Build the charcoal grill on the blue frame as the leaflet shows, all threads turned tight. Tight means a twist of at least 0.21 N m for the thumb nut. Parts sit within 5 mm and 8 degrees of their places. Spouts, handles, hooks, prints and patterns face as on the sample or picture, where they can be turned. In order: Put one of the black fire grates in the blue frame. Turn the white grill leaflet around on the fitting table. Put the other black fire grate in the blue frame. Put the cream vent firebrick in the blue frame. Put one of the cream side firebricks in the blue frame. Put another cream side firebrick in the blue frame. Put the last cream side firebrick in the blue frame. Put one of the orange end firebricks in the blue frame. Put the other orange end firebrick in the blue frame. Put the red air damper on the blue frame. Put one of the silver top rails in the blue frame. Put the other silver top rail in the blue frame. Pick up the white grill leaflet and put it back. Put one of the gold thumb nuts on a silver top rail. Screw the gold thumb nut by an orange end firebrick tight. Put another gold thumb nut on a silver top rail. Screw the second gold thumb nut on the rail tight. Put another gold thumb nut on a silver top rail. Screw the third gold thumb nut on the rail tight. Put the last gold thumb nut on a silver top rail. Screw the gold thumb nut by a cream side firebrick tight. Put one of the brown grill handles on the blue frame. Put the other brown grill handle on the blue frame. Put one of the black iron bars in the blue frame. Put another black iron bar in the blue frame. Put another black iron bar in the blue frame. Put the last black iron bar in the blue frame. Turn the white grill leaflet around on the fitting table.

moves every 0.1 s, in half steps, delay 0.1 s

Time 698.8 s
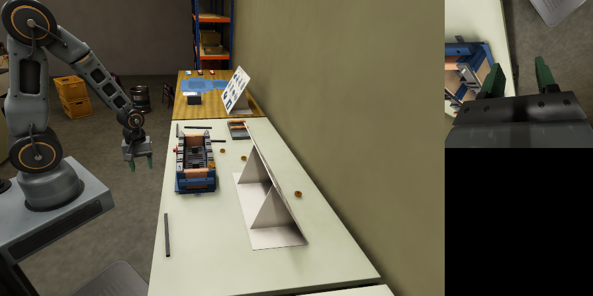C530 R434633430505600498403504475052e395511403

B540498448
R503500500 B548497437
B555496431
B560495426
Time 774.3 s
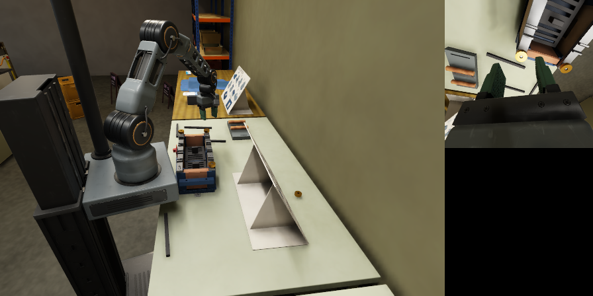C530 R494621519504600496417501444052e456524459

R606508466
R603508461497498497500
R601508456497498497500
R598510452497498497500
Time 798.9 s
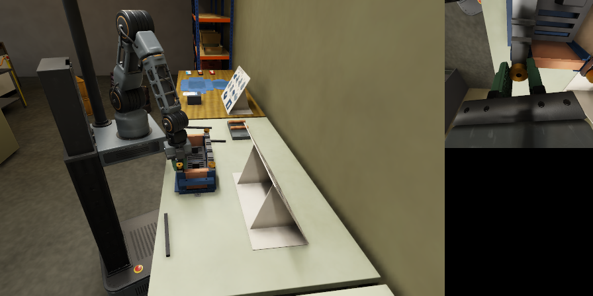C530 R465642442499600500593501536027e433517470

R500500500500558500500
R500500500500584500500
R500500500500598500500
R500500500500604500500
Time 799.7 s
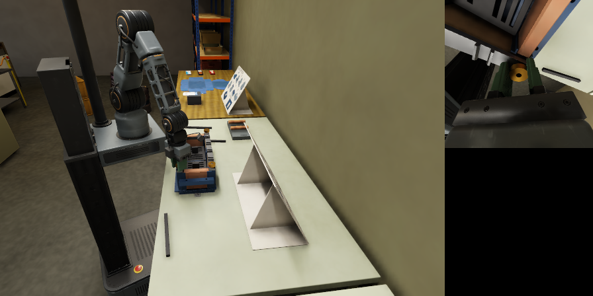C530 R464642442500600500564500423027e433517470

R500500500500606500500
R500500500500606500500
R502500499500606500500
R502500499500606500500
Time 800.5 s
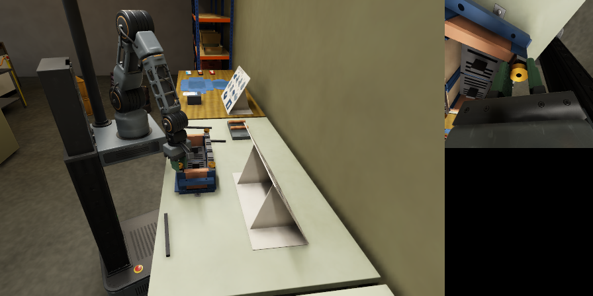C530 R464642442500600500424500435027e433517470

R500498500500606500500
R500498500500606500500
R500498500500606500500
R500498500500606500500
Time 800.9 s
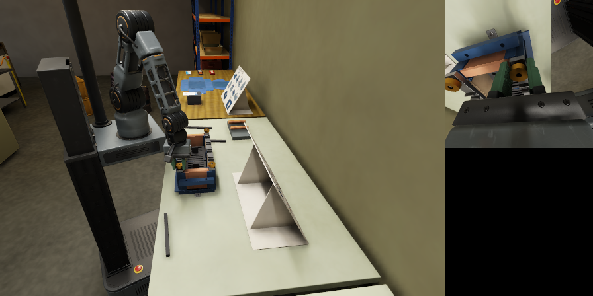C530 R464642442500600500400500506027e433517470

R500498500500606500500
R500498500500606500500
R500498500500604500500
R500498500500606500500
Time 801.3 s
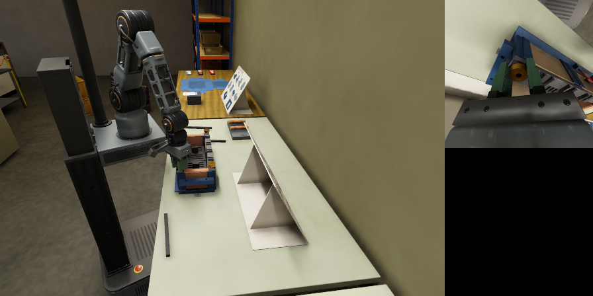C530 R465642442500600500433500574027e433517470

R500498500500606500500
R500498500500606500500
R500498500500602500500
R500498500500588500500
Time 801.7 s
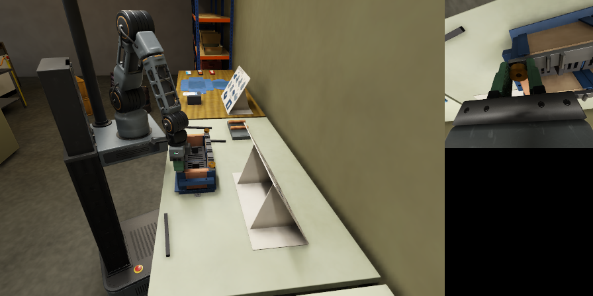C530 R465642442500600500504500600027e433517470

R500498500500570500510
R500498500500540500500
hold
hold
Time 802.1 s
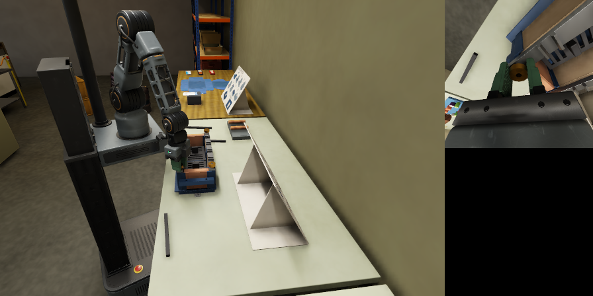C530 R465642442500600500544500590028e433518470

hold
hold
R500500500500494500500
R500500500500470500500
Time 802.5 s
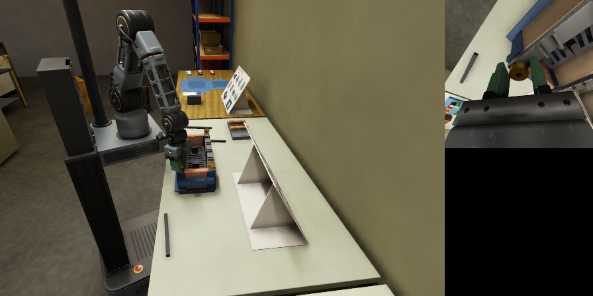C530 R465642442500600500544500590037e433517470

R500500500500442500500
R500500500500418500500
R500500500500404500500
R500500500500398500500
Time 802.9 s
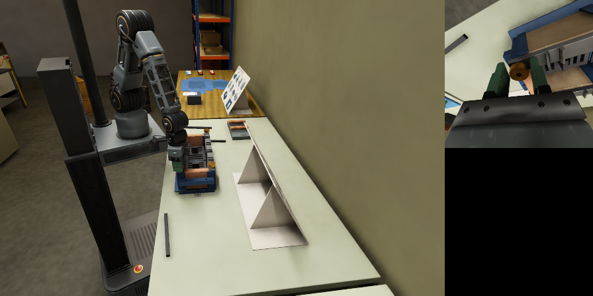C530 R465642442500600500499500600037e433517470

R500500500500396500500
R500500500500396500500
R500500500500394500500
R500500500500394500500
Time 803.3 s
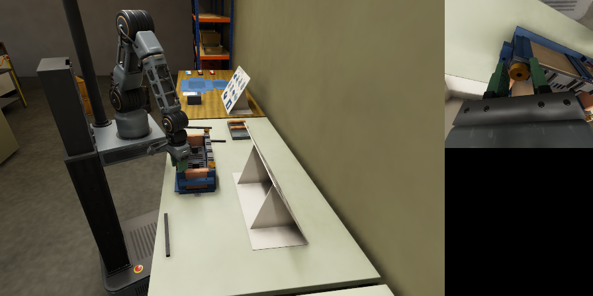C530 R465642442500600500430500571037e433517470

R498500501500396500500
R498500501500398500500
R500500500500396500500
R502500499500396500500
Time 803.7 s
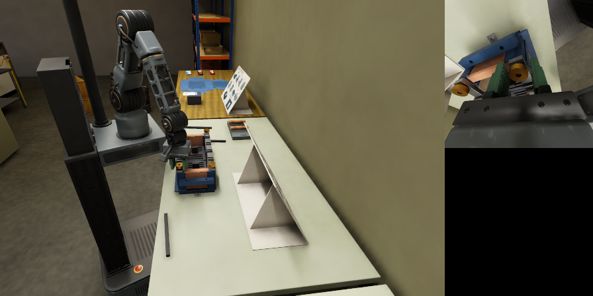C530 R464642442500600500400500503037e433517470

R500500500500396500500
R500500500500396500500
R500500500500396500500
R500500500500394500500
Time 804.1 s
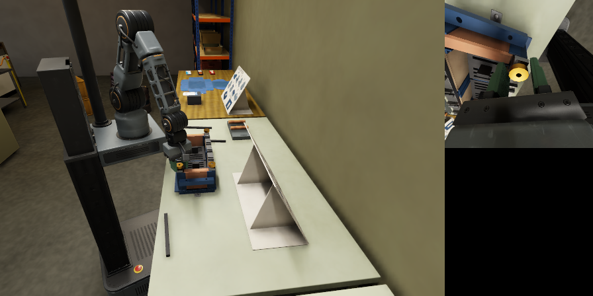C530 R464642442500600500420500440037e433517470

R500500500500396500500
R500498500498396501500
R500500500498396501500
R500500500500396500500
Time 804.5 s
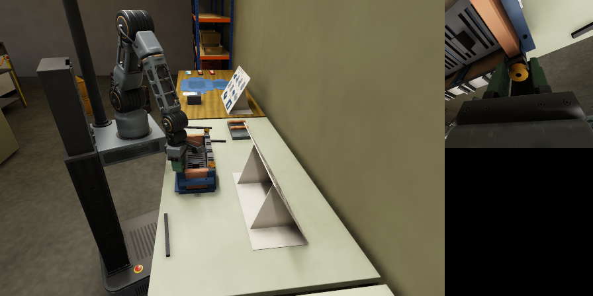C530 R465641442500600500494500400037e433517470

R500500500500396500500
R500500500500396500500
R501500502500398500500
R500500500500412500500
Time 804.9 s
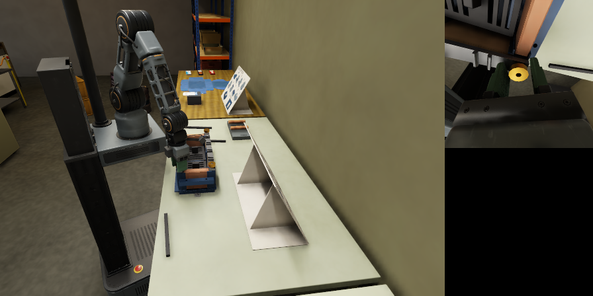C530 R464642442500600500564500423037e433517470

R500500500500432500500
R500500500500462500500
R500500500500486500500
hold
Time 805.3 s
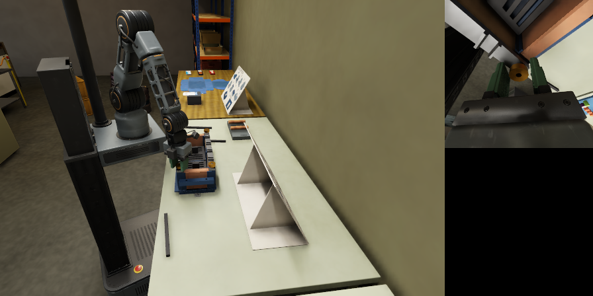C530 R465642442500600500590500456037e433517470

hold
R500500500500502500463
hold
R500500500500500500500
hold
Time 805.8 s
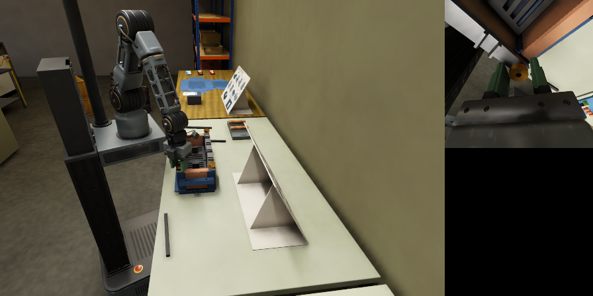C530 R465642442500600500590500455037e433517470

hold
hold
R500500500500506500500
R500500500500530500500
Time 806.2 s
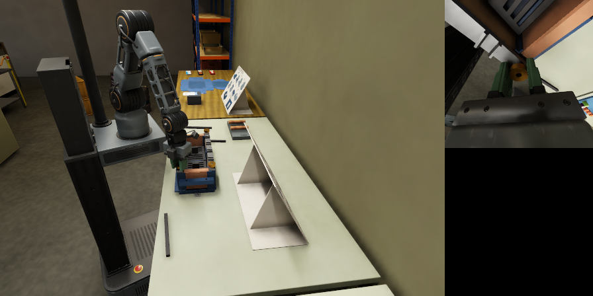C530 R464642442500600500589500455027e433517470

R500500500500558500500
R500498500500582500500
R500498500500596500500
R500498500500604500500
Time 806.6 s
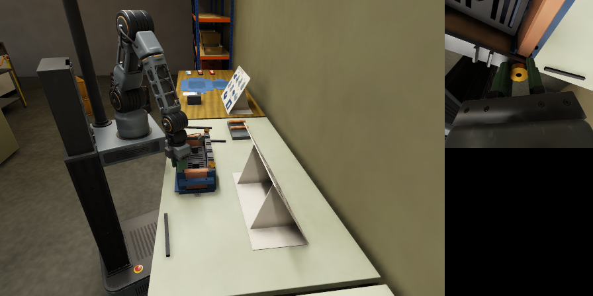C530 R464642442500600500560500420027e433517470

R500498500500606500500
R500498500500604500500
R500498500500604500500
R500498500500604500500
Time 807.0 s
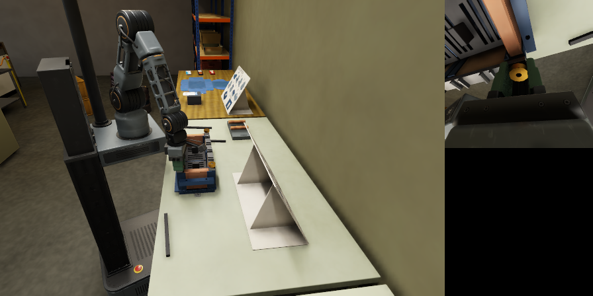C530 R464642442500600500488500401027e433517470

R500498500500604500500
R500498500500604500500
R500498500500604500500
R500498500500606500500
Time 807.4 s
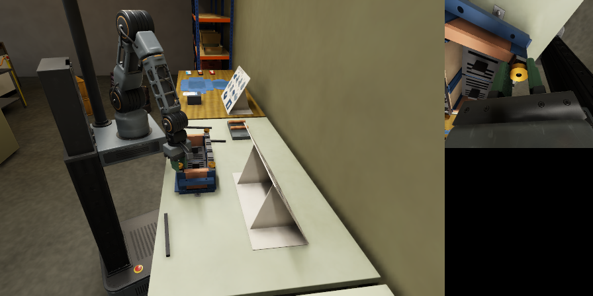C530 R464642442500600500422500437027e433517470

R500498500500606500500
R500498500500604500500
R500498500500604500500
R500498500500604500500
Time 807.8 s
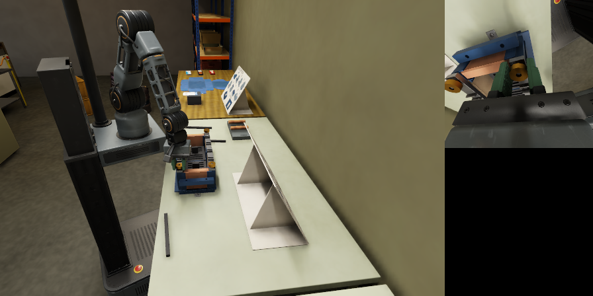C530 R464642442500600500400500509027e433517470

R500498500500604500500
R500498500500604500500
R500498500500604500500
R500498500500604500500
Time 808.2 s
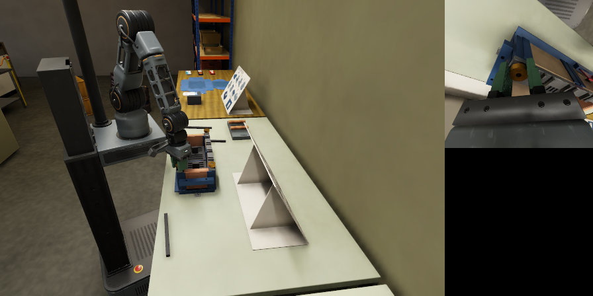C530 R465642442499600500434500575027e433517470

R500498500500604500500
R500498500500606500500
R500498500500602500500
R500498500500588500500
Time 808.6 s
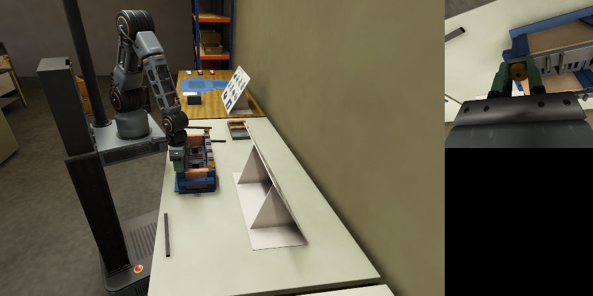C530 R465642442499600500505500600027e433518470

R500498500500568500510
R500498500500538500500
R500498500500514500500
hold
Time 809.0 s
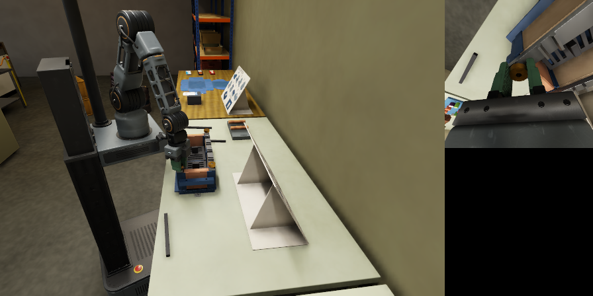C530 R465642442499600500544500590027e433518470

hold
R500498500
R500500500500492500500
R500500500500468500500
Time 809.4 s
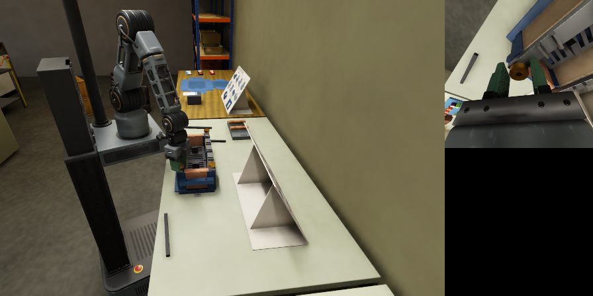C530 R465642442499600500544500590037e433517470

R500500500500442500500
R500500500500418500500
R500500500500404500500
R500500500500398500500
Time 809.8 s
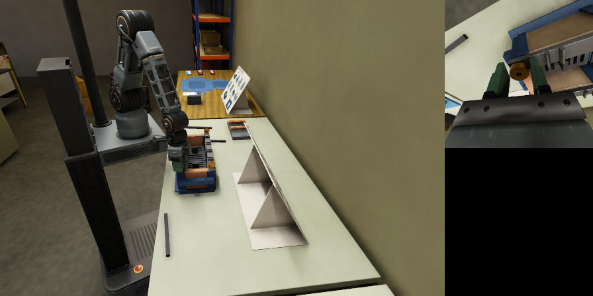C530 R465642442499600500498500600037e433517470

R500500500500396500500
R500500500500394500500
R500500500500396500500
R500500500500396500500
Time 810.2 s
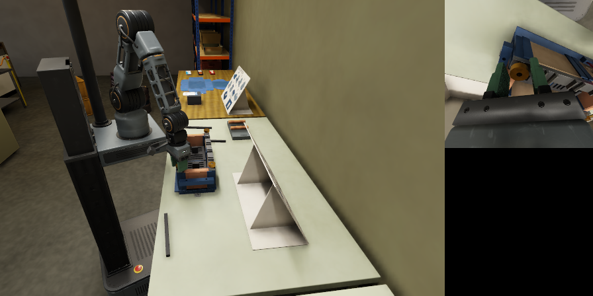C530 R465642442500600500430500571037e433517470

R500500500500396500500
R498500501500396500500
R498500501500396500500
R500500500500396500500
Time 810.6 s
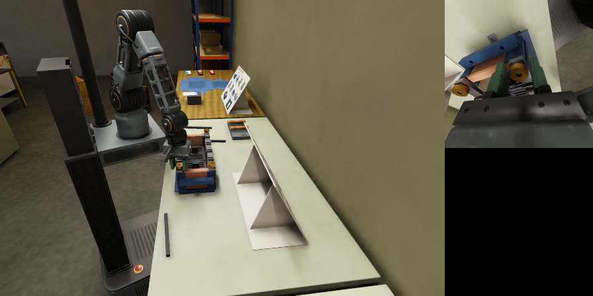C530 R464642442500600500400500502037e433517470

R502500499500396500500
R500500500501396502500
R500498500501396502500
R500498500500396500500
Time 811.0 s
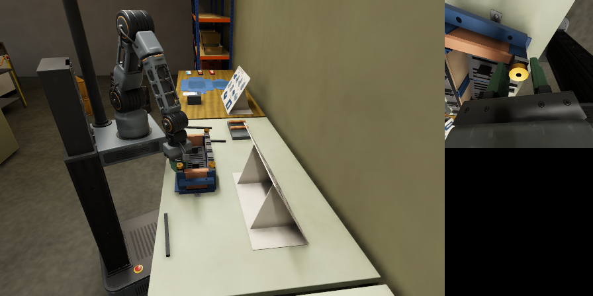C530 R464642442499600500426499433037e433517470

R500500500500396500500
R500500500500396500500
R500500500500396500500
R500500500500396500500
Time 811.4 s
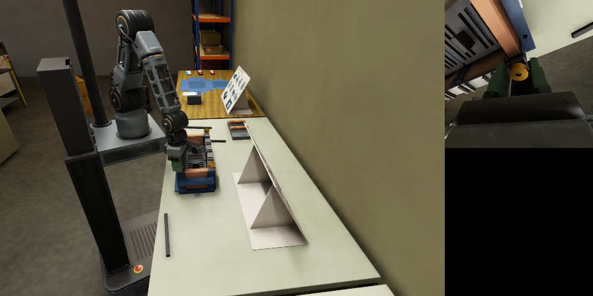C530 R465642442500600500493500400037e433517470

R500500500500396500500
R500500500500396500500
R500500500500398500500
R500500500500412500500
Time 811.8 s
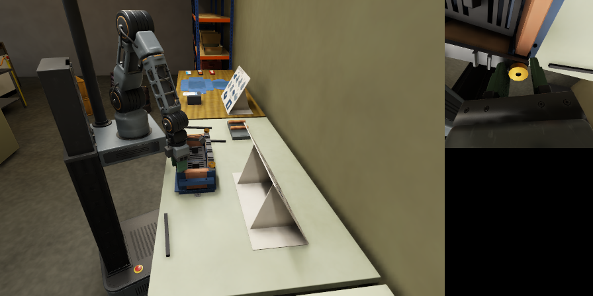C530 R464642442500600500564500423037e433517470

R500500500500432500500
R500500500500462500500
hold
hold
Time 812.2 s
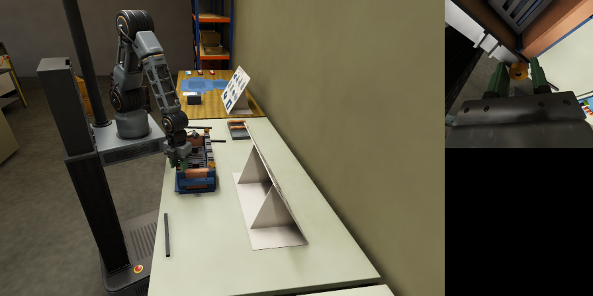C530 R464642442500600500590500456037e433517470

R501500502500500500463
hold
R500500500
hold
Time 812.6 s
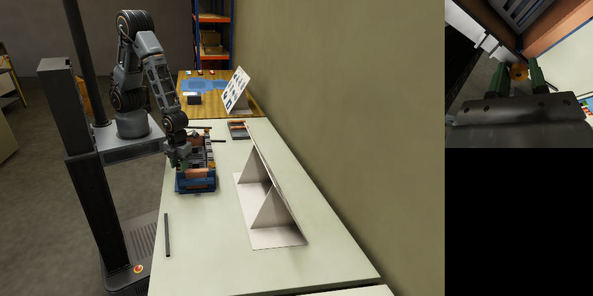C530 R465642442500600500590500456029e433517470

hold
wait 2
R500500500500518500500
R500500500500544500500
R500500500500572500500
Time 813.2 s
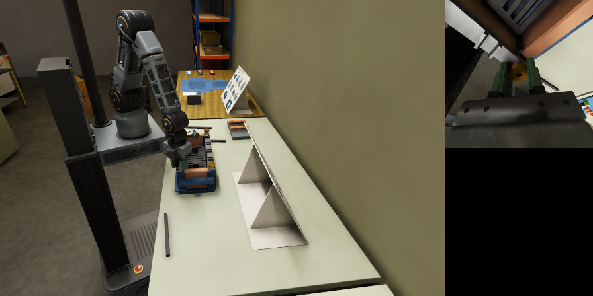C530 R465642442499600500588500452027e433517470

R500500500500592500500
R500500500500600500500
R500500500500602500500
R500500500500604500500
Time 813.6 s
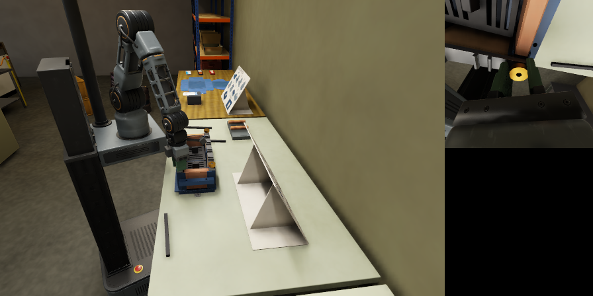C530 R465642442500600500544500410027e433517470

R500500500500606500500
R500500500500604500500
R500500500500604500500
R500500500500604500500
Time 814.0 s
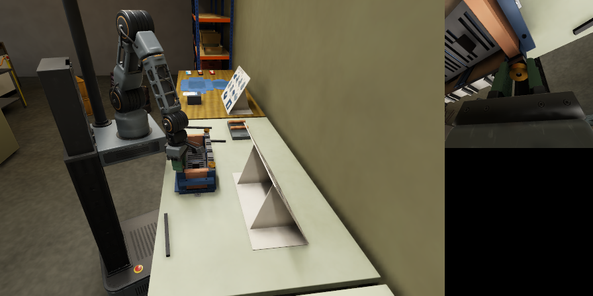C530 R465642442500600500469500405027e433517470

R500498500500604500500
R500498500500604500500
R500498500500606500500
R500498500500606500500
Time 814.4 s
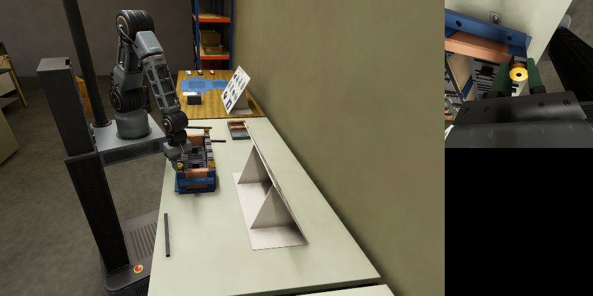C530 R465642442500600500412500453027e433517470

R500498500500604500500
R500498500500604500500
R500498500500604500500
R500498500500604500500
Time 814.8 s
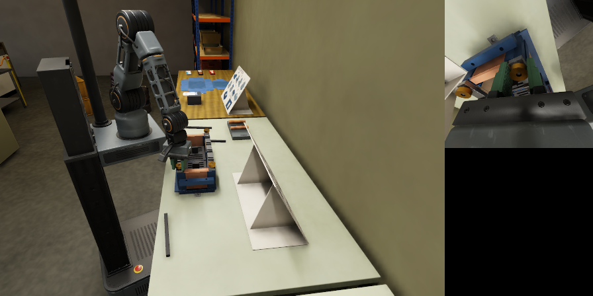C530 R464642442500600500404500528027e433517470

R500498500500604500500
R500498500500604500500
R500498500500604500500
R500498500500606500500
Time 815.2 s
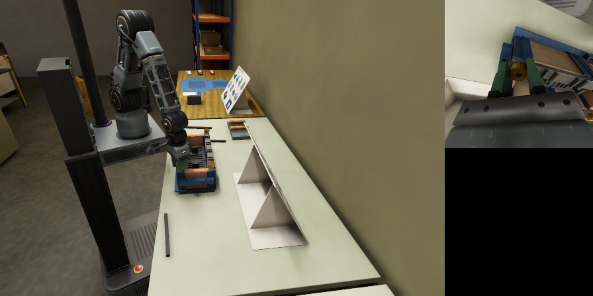C530 R464642442500600500449500586027e433517470

R500498500500606500500
R502498499500594500500
R502498499500580500510
R502498499500554500500
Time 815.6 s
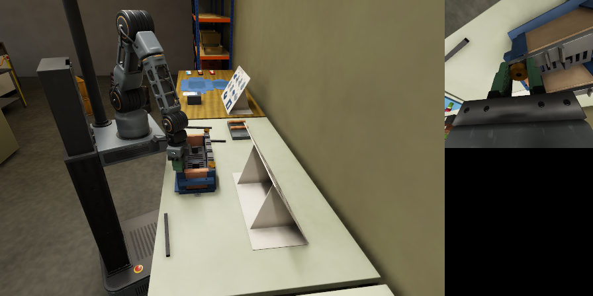C530 R464642442500600500521500598027e433517470

R502498499500524500500
hold
hold
R498500501500482500500
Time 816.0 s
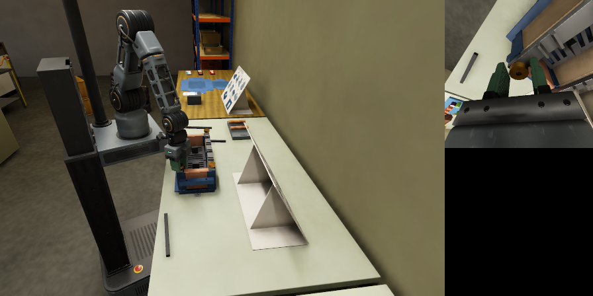C530 R465642442500600500545500590037e433517470

R498500501500456500500
R500500500500428500500
R500500500500410500500
R500500500500400500500
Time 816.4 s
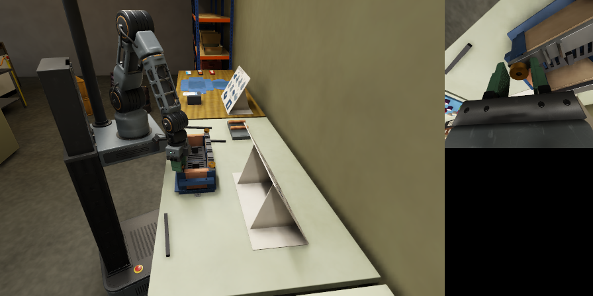C530 R465642442500600500516500599037e433517470

R500500500500396500500
R500500500500396500500
R500500500500396500500
R500500500500396500500
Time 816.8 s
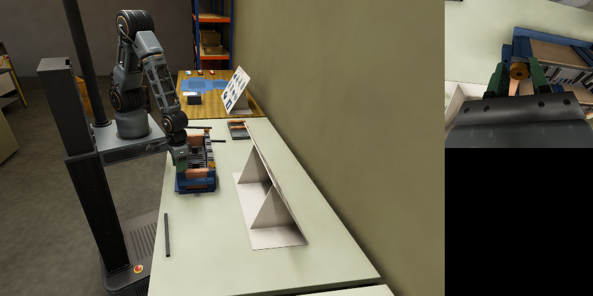C530 R465642442500600500445500583037e433517470

R500500500500396500500
R500500500500396500500
R500500500500394500500
R500500500500394500500
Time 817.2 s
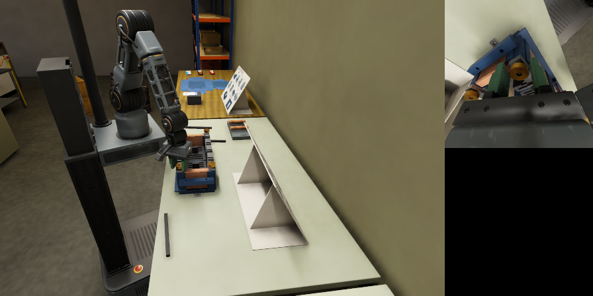C530 R465642442500600500402500522037e433517470

R500500500500396500500
R500500500500396500500
R500500500500396500500
R500500500498396501500
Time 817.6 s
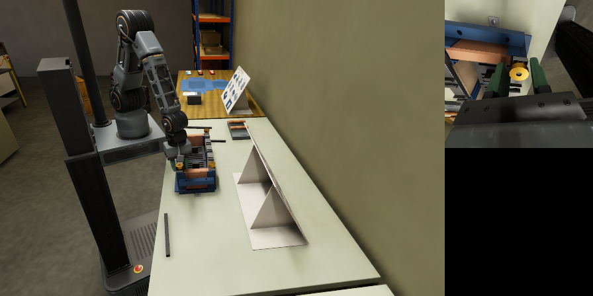C530 R465642442500600500415500448037e433517470

R500500500498396501500
R500500500500396500500
R500500500500396500500
R500500500500396500500
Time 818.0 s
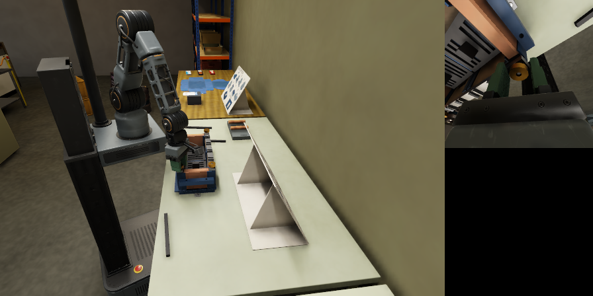C530 R465642442500600500475500403037e433517470

R501498502500396500500
R500498500500396500500
R500500500500396500500
R500500500500404500500
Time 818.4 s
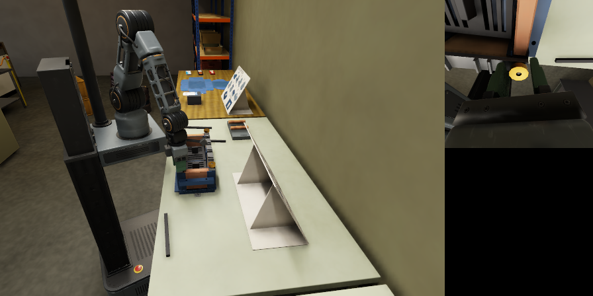C530 R465641442500600500549500413037e433517470

R500500500500420500500
R500500500500446500500
R500500500500476500500
R500500500
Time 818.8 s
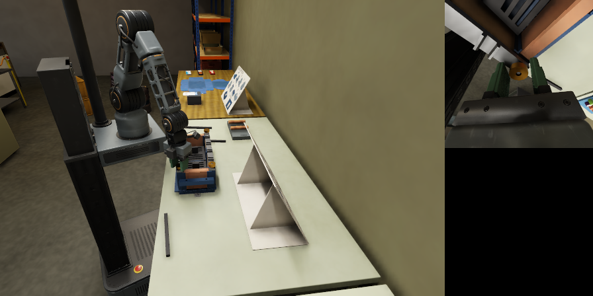C530 R465642442500600500589500454037e433517470

hold
R500500500500500500463
hold
hold
hold
